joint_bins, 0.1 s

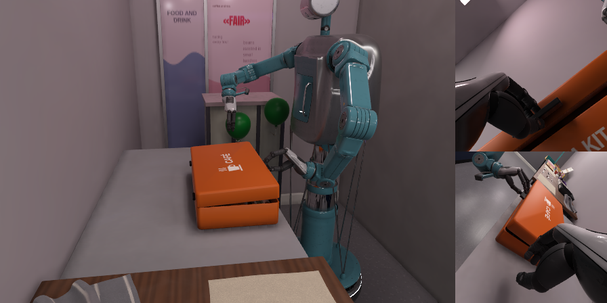R joints 69 37 -79 104 80 -55 -18, 427 -52 968, 0 0 -100, 17 98 0, 26, tips 15 26 124, 21 68 126, 4 67 125. L joints 30 56 -109 97 -93 -103 142, 349 292 914, 96 -9 -27, -27 0 -96, 6, tips 15 -31 124, 21 -52 125, 4 -52 125. Torso joints 377. Base. Camera 640 1406 1340, -13 -94 -31, -99 13 0

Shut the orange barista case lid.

128 128 128 128 128 128 128 71 128 128 128 128 128 128 128 128 128 124 127 132 125 126 128 128 0 128 128 128 128 128 128 128 128 128 127 128 128 128
